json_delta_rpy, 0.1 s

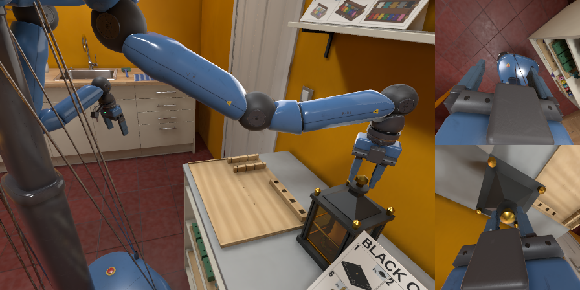R 408 -761 298, 0 0 -100, -11 99 0, 40. L 302 239 157, 21 2 -98, 10 -99 0, 94. Base. Camera -267 -736 671, 72 50 -48, 59 -80 6

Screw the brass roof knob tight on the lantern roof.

{"right": {"position": {"x": 0.2, "y": -0.2, "z": 6.5}}}
